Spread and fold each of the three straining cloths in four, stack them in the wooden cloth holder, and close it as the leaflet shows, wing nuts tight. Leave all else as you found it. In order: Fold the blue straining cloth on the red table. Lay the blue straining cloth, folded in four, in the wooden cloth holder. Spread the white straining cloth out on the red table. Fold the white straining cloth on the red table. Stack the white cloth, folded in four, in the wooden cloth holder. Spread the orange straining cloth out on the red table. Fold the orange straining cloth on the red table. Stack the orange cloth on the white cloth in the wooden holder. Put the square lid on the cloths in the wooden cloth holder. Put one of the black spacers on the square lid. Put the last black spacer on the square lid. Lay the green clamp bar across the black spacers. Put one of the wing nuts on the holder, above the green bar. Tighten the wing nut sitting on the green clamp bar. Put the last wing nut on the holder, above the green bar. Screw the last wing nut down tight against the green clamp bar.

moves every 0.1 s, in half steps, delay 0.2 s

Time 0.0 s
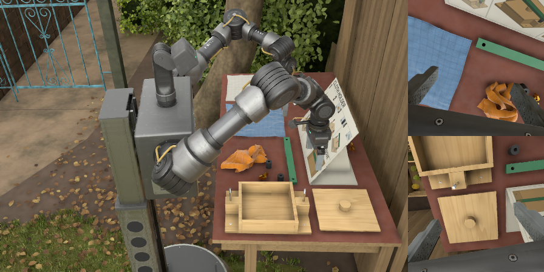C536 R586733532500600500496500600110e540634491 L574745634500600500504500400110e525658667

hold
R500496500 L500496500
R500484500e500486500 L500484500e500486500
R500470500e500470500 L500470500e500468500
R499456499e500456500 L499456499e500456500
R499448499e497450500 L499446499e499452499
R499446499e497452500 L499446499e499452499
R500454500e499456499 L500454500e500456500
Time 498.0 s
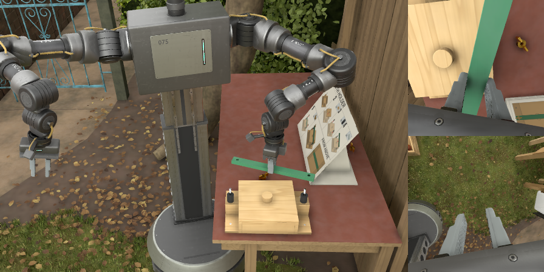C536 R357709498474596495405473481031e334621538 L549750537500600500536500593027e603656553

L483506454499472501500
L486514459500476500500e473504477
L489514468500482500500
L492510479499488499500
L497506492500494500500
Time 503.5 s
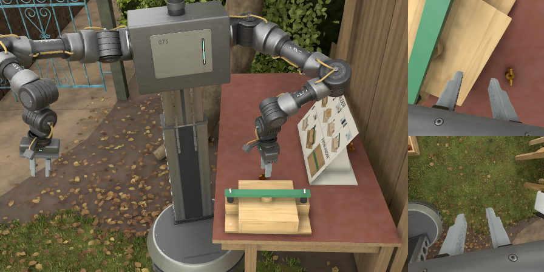C536 R358709498474596495405474481031e334621538 L546759547500600499479501598040e601665552

L503540569501472499500e508540524
L504544556501476499500e505540524
L503550547500480500500e506542531
L502554538500484500497e507544534
L502546527500488500497e506534528
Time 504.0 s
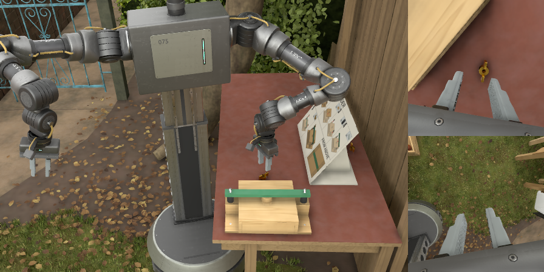C536 R357709498474596495405474481031e334621538 L547770565500600500454500589040e604675560

L502534518500492500497
L502518507
L499506501
hold
hold
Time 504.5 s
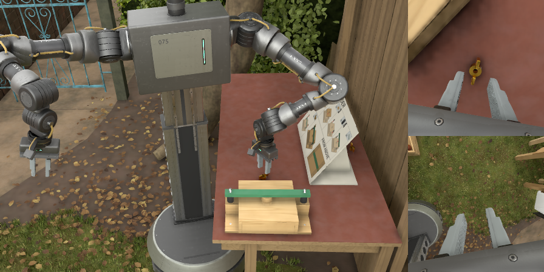C536 R358709498474596495405474481031e334621538 L547779571500600500447500585037e605683566

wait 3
L500510500
L500520500
L501528499
L501530499
L500528500
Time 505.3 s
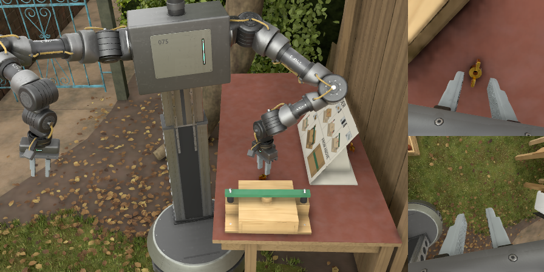C536 R357709498474596495405474481031e334621538 L547781570500600500447500585037e604684567

L500524500
L500520500
L500516500
L500510500
L500506500
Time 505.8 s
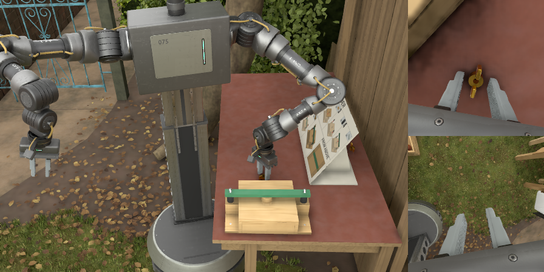C536 R358709498474596495405474481031e334621538 L547787570500600500447500585037e604688569

hold
hold
hold
L500500500500500500463
hold
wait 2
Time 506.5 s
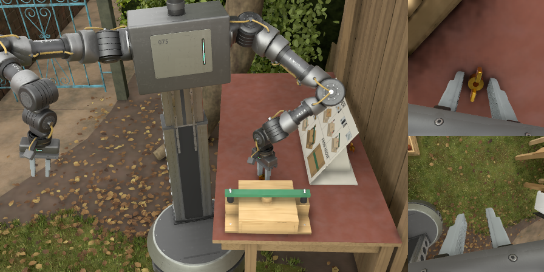C536 R357709498474596495405474481031e334621538 L547789570500600500447500585037e604689570

hold
hold
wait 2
L500486500
L500470500
L499452499500498500500
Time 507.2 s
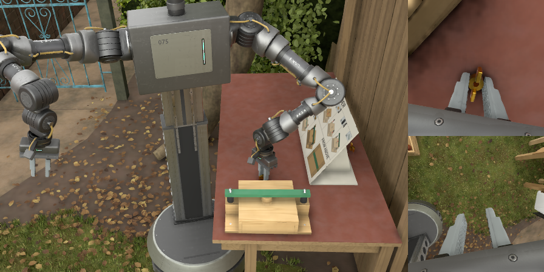C536 R358709498474596495405474481031e334621538 L547789570500600500447500585021e604689570

L497442500500494500500e504466476
L497436497500492500500e499460469
L493436493500490500500
L483436481503484500500
L469434465503474500500
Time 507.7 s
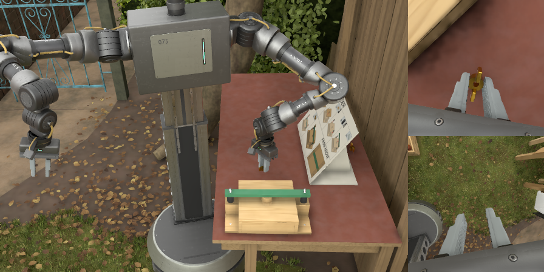C536 R358709498474596495405473481031e334621538 L547775570500600499443501582021e605682566

L459434450501468499500e447440411
L452438443500464500500e435426408
L453450442500464500500
L455462443500466500500
L455472443500468500500
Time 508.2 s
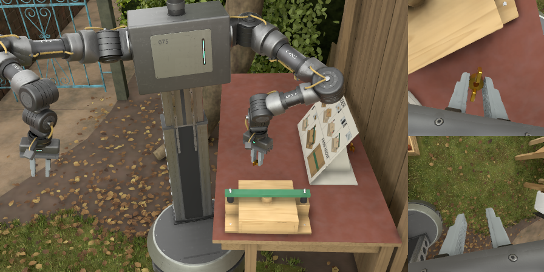C536 R357709498474596495405473481031e334621538 L538759559500600500424500566021e595669548

L453476442500470500500
L453480439500472500500
L450482436500474500500
L452484438499474501500
L455488440499476501500
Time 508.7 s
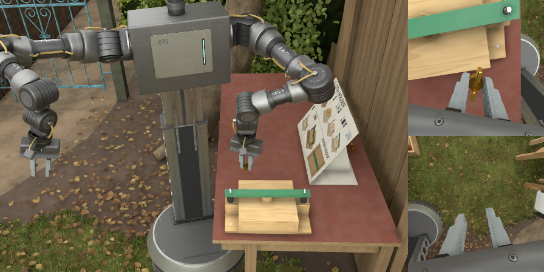C536 R358709498474596495405473481031e334621538 L526752544500600500409500542021e582660536

L459492447499478501500
L465496453500480500500
L469500460500482500500
L472502465500484500500
L478504477500488500500e476500491
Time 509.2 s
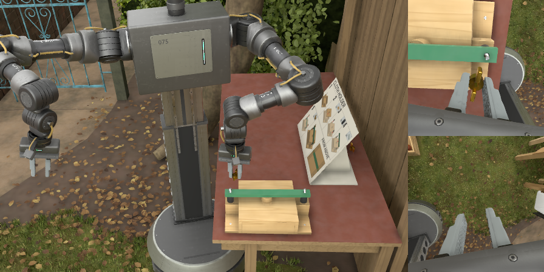C536 R358709498474596495405473481031e334621538 L515750529500600500403500523021e571657531

L486506486499492501500e481498493
L493504493e491500497
hold
L503498500500500500500
hold
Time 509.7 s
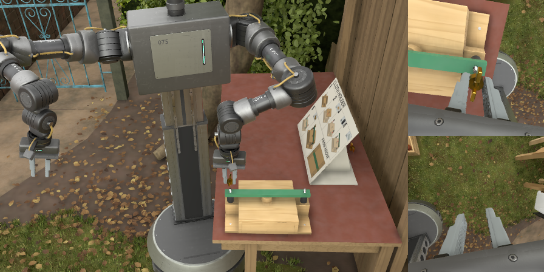C536 R357709498474596495405474481031e334621538 L510751525499600500401499515021e566657529

hold
L499508501
L499516501
L499524501
L500526500
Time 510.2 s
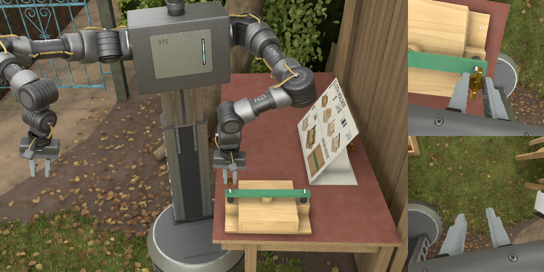C536 R357709498474596495405474481031e334621538 L510752525500600500401500515021e566658529

L501524501
L501518501
L500514500
L500510500
L500506500
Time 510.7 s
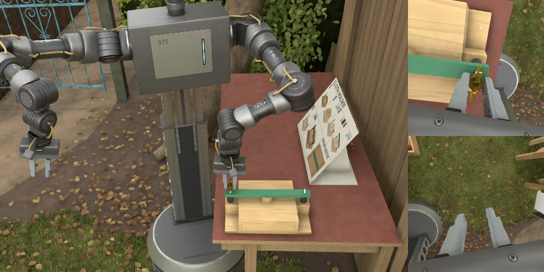C536 R358709498474596495405474481031e334621538 L511758525500600500401500515021e565662529

hold
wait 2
L500502500
L500504500
hold
hold
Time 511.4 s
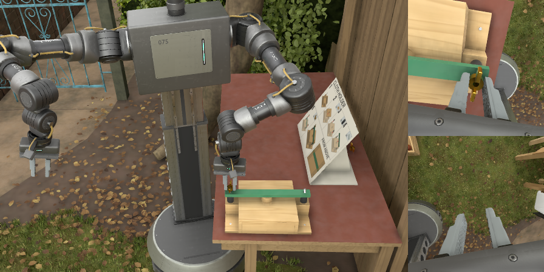C536 R357709498474596495405474481031e334621538 L510759525499600500401499515021e565664529

hold
L501502501
L501504501
L500504500
L500502500501500499500
hold
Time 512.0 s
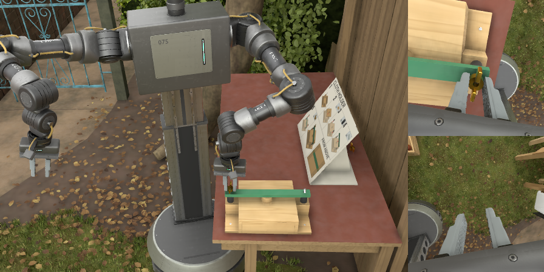C536 R357709498474596495405474481031e334621538 L511760525499600500401499515021e565664530

hold
L500502500
L500504500
hold
hold
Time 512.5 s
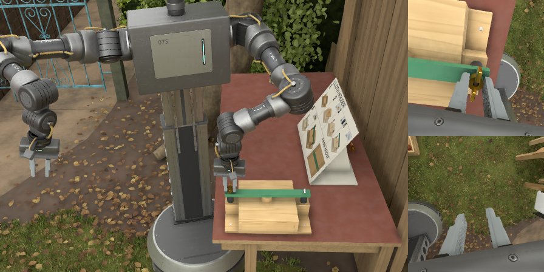C536 R357709498474596495405474481031e334621538 L510761525500600500401500515021e565665529

hold
L500502503
hold
L500502503
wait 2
L500502503500516500500
L500502503500536500500
L500502503500556500500e496488496
L500502503500572500500
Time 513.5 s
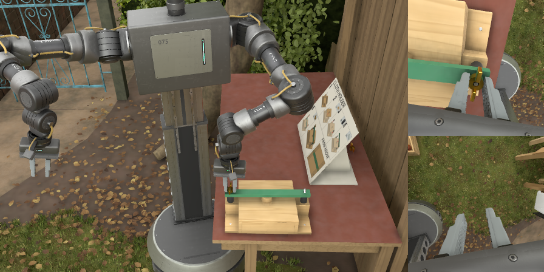C536 R357709498474596495405474481031e334621538 L511761525500600500402500519021e565665530

L500502503500580500500
L500502503500582500500
L500502503500582500500e490482493
L500502503500582500500
L500502503500582500500
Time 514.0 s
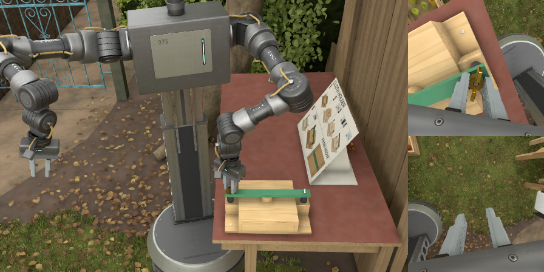C536 R357709498474596495405474481031e334621538 L511761525500600500431500572021e563662528

L500502503500582500500
L500502503500584500500e491482495
L500502503500582500500
L500502503500582500500
L499502501500582500500
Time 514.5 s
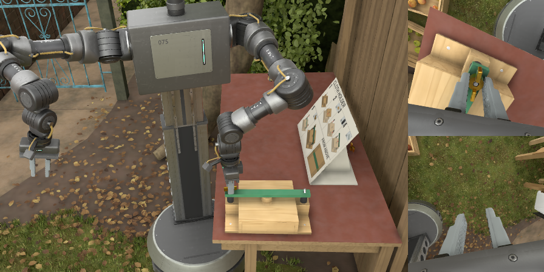C536 R357709498474596495405474481031e334621538 L511761525500600500496500600021e561658527

L499502501500582500500e489482495
L500502500500584500500
L499502501501584499500
L500502500500578500500e501508501
L500502500500564500500
